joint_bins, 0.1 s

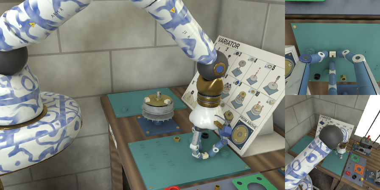R joints 32 50 19 92 -22 42 -152, 547 -160 826, 0 0 -100, -87 50 0, 27, tips 0 -22 147, 19 11 147, -19 11 147. Torso joints 544. Base. Camera 205 -702 1265, 26 88 -40, 96 -29 0

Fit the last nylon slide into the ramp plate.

128 128 128 128 128 128 128 32 128 128 128 127 127 128 128 128 128 128 128 128 128
